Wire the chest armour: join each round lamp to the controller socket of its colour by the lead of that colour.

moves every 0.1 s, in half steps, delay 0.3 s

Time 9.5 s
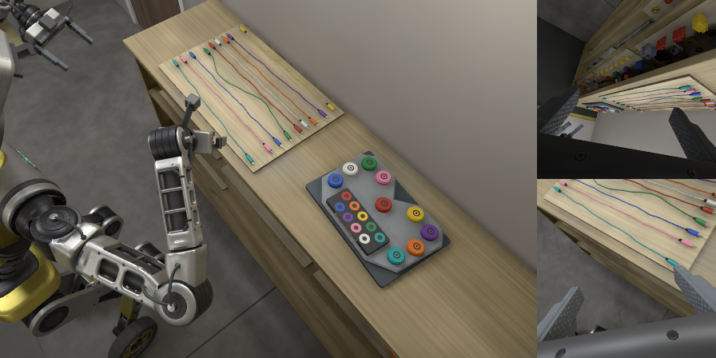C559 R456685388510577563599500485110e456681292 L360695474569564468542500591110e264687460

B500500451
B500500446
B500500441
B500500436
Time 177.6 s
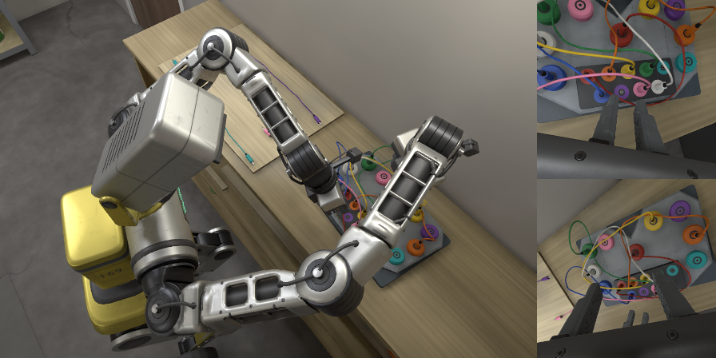C559 R566679360501597526528525407061e520646293 L539701358545589497523485404024e471636416

R437534560504534541500e505518524 L469494615463462517500
R435536563504534541500e508522519 L469498615463460517500
R433538564502534541500 L469502613463460517500
R430540567502534541500 L468504612463462517500e423544573
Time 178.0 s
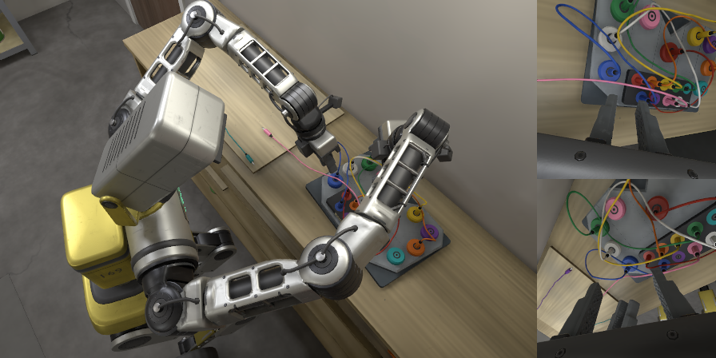C559 R553685372480593531496531405061e521650299 L532697382537591482552464422023e458641440

R426542568501534539500 L468506610463462515500e424546562
R422544569501534539500e512544507 L469508607463462515500e428548553
R418546570501534539500e513550509 L469512605461462518500e431548543
R418548570501534537500e512556511 L468516603461462518500e435546534
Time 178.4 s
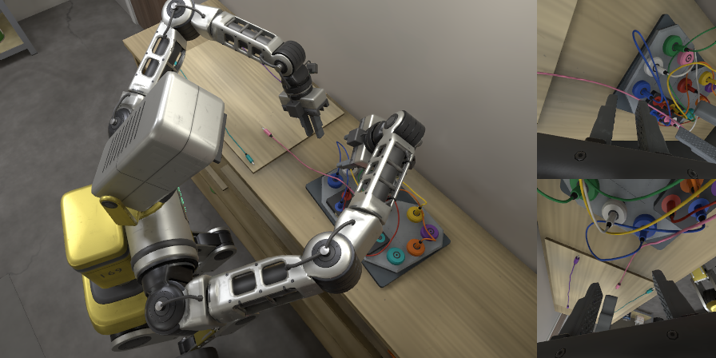C559 R538694387462584540463526411061e523656302 L525698406534588467575454453023e442651457

R420546567499532534500 L467516599463462517500
R425546564499530532500 L469516593465464515500
R433548557500526527500 L471516584469468513500
R445544546500520521500 L473512572474474512500
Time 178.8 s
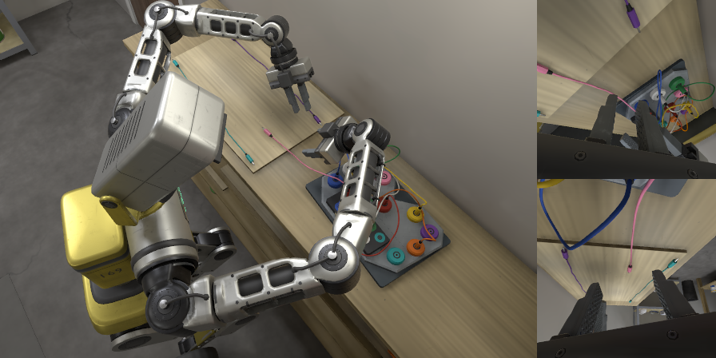C559 R520704402452572551437512423061e526667305 L518701429535581452589456490023e427661465

R458540535500514513500 L476508559482480510500
R474530524500508506500 L483506542489488505500
R484522517 L490504528
L494500514
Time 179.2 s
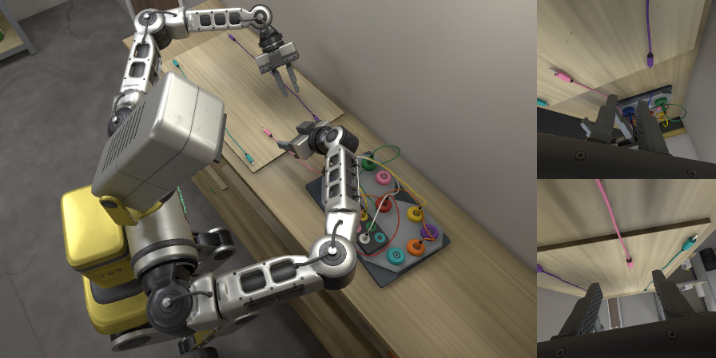C559 R508714412450564558425501434061e525674309 L512703445538573444592465517023e419668467

hold
R500500500
hold
R498502501500500500462
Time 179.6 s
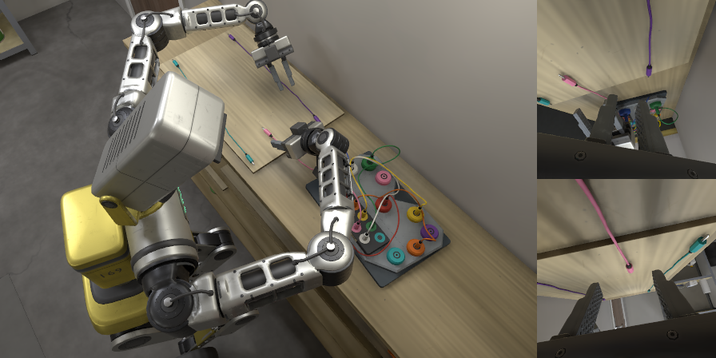C559 R506716414450564559424500435061e525675310 L510704449539573443592466519023e418669467

R488504510
R479508521
R470512532e489500534
R465516537e487504539
R463518536e486506537 L501500502
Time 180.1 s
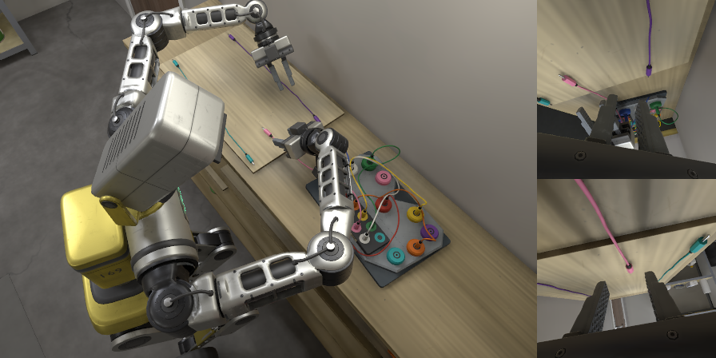C559 R504717416450564559424500435023e524676313 L510704448539573444592466519023e418669467

R466522533e486508531
R479524521e490512522 Le502494499
R490524509e496516514
R501516502e499510504
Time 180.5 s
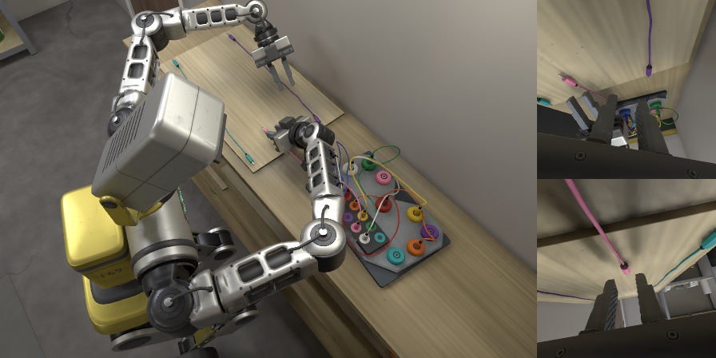C559 R497721423450564558424500435023e522677320 L511704449539573444592466519023e418669467

R500508500e500504500
R500502500e500500500
R500502500e500500500
hold
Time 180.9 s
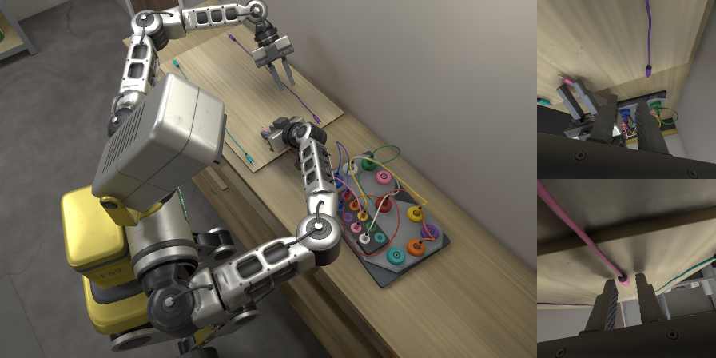C559 R495725425450564559424500435023e521679322 L511704449539573444592466519023e418668467

R500500500501498502476
hold
R500500500500500500500
hold
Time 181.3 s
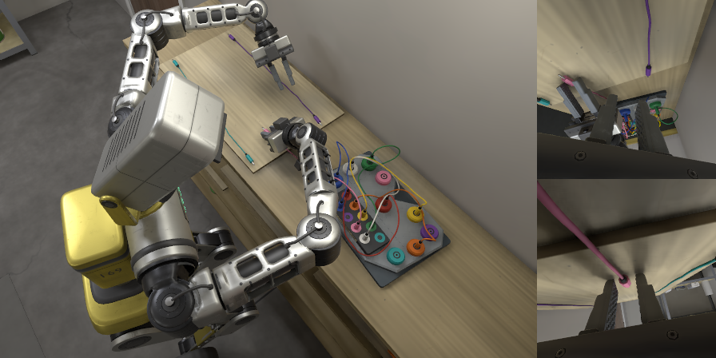C559 R495725425450564559424500435023e521679322 L511704449539573444592466519023e418668467

hold
hold
R503482497 L503500497
R506462492501496496500 L509500495
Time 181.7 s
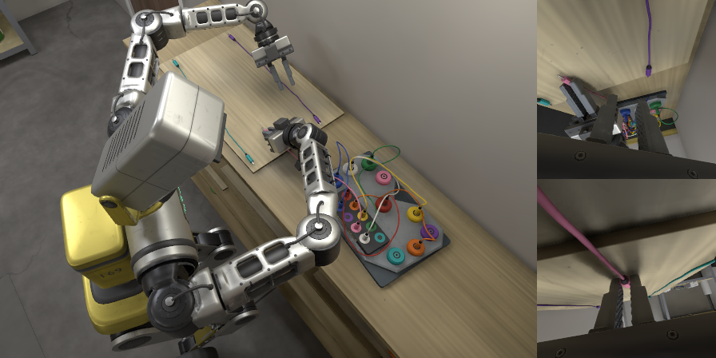C559 R495725425449563558424500435011e521679322 L510704449539573444592466519023e418668467

R515448479504488486500 L515496494
R525448465508480477500 L519492492
R537448449511470467500 L522490489497498503500
R548454438511464461500e512464455 L524490489493496504500
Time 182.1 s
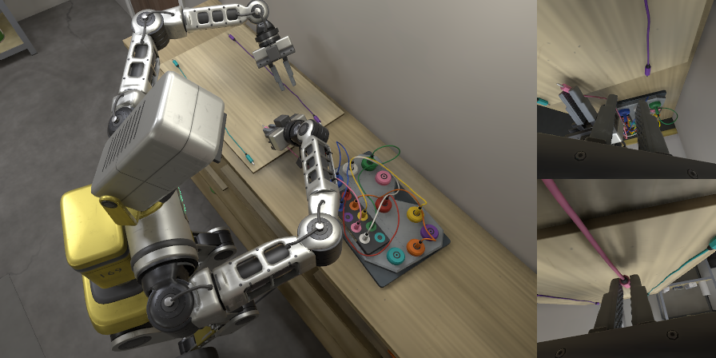C559 R496719423450565557427504432010e522675320 L512703448539573444592466519023e420667467

R554460434513464459500e511464451 L523492487489494505500
R555466434513464459500e510470449 L519494486488492503500
R555470434511462459500e507476448 L517498487488494503500
R556472435511462459500e506482450 L517500487489494505500
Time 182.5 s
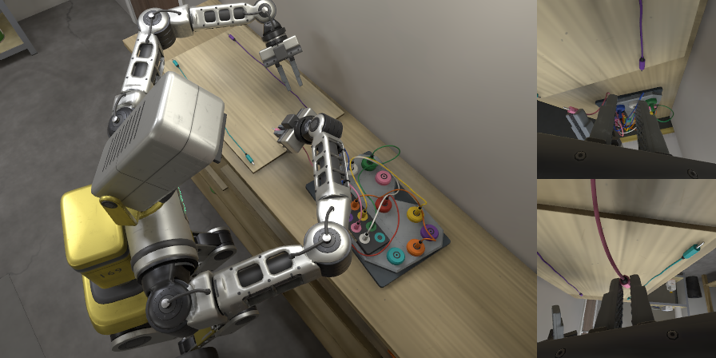C559 R506708411456573552449528418011e524668310 L517701445538571441592469523023e425666466

R557474439511462459500e503482455 L519504486489494505500
R557476439511462459500 L519504486489494505500
R558476441512464457500 L517504489487494506500
R561478445510464457500 L517506489487494504500
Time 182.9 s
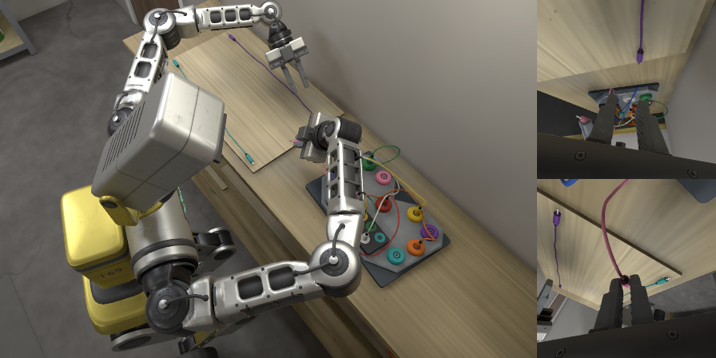C559 R518702397465581548485546412011e526663299 L521701442539567437592475530023e428666466

R562480448510462457500 L517508489487496504500
R563482452511462459500 L517510489489496505500
R566486454511462459500e497494463 L517510489489496505500
R567488459510462457500e499500467 L518510490487496504500
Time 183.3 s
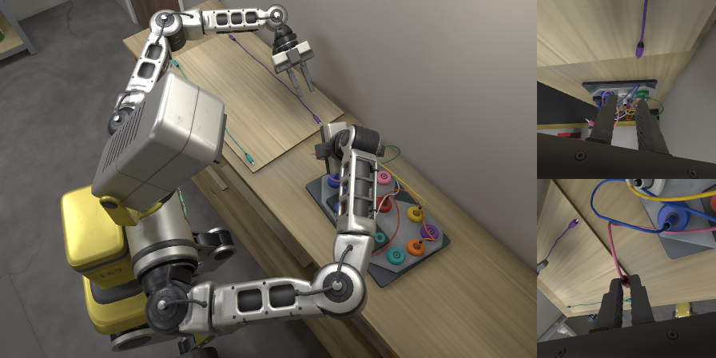C559 R531697385479585547525552418011e526662289 L525703440539562432592481536023e432667465

R570490469510462457500e499504475 L517512495487496504500
R572496477509462460500 L517514495488496503500
R572500489509462460500 L515516495488496503500
R571504502510462457500 L514518498487496506500
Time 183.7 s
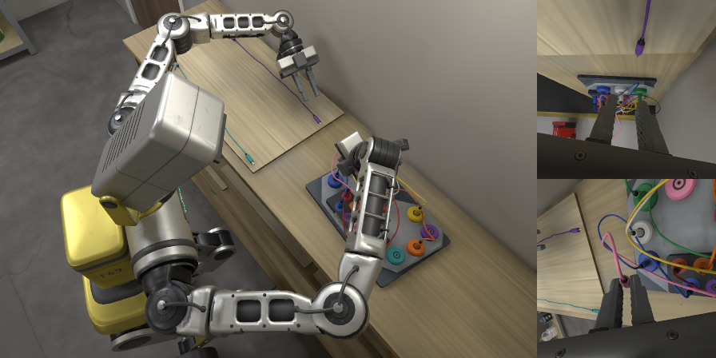C559 R546695376491586550561544434011e526662282 L529705438539558428591488540023e436669464

R570512513510462457500 L512522499487496506500
R566520520511462459500 L510522499488496503500
R555528525510464462500 L508524500490498503500
R545536524508466464500 L506524500492498502500
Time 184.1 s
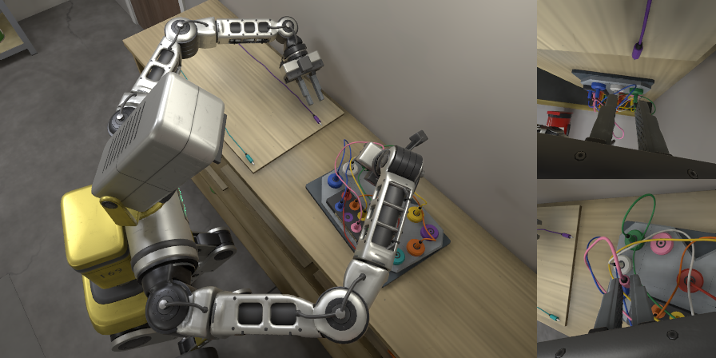C559 R561695376502583555587525458011e527666283 L532709437539552424590495543023e440672463

R533544521507474473500 L504522499494498502500
R523550516505482482500e502528506 L502518499
R513544509503492491500e503518503 L500514500
R506530505 L500508500
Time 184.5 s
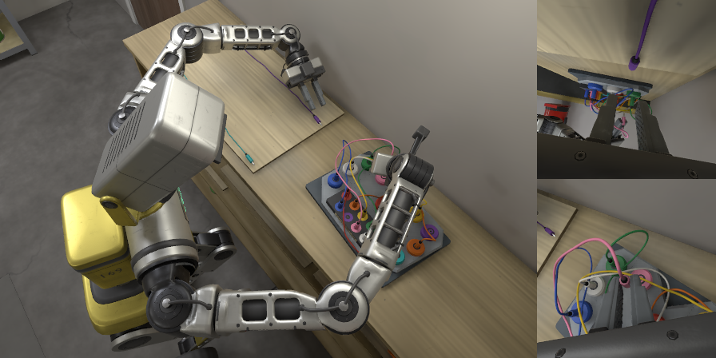C559 R571703381508579561598504482011e528673287 L533714437539548422589500545023e442676463

R500516500
R500506500
hold
R500500500500498500500
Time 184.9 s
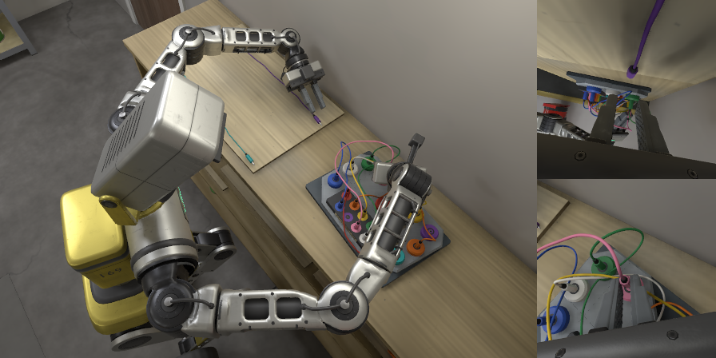C559 R573710382509577563599500486011e528676288 L533716437539548422589500545023e442676463

hold
R500500500500500500500
R498498501
R493494498
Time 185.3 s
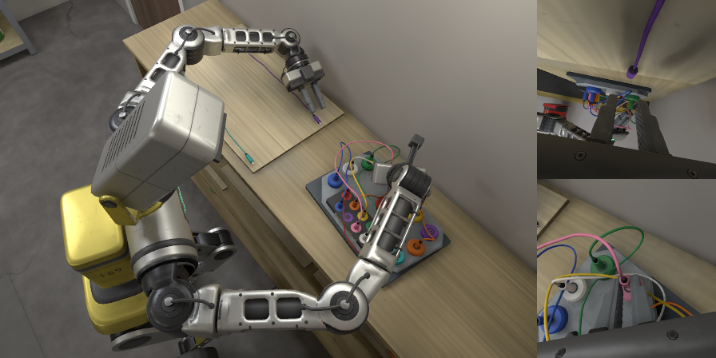C559 R573710382508577563599500487011e528676288 L533716437539548422589500545023e442676463

R489490493
R483490486
R482492482
R485500486
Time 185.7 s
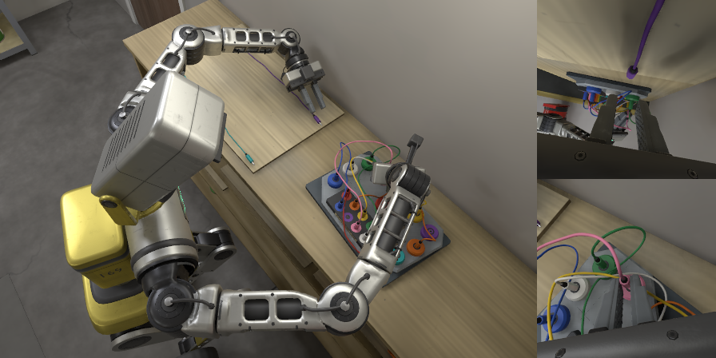C559 R572709381509577563599500486011e528676286 L533716437539548422589500545023e442676463

R489508493
R498514501
R508516506
R516514512
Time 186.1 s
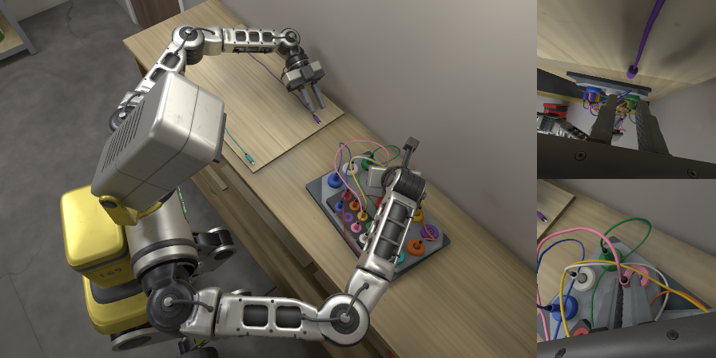C559 R568709379509577563599500486011e528676282 L533716437539548422589500545023e442676463

R518508518
R515504514
R511502509
R506502505
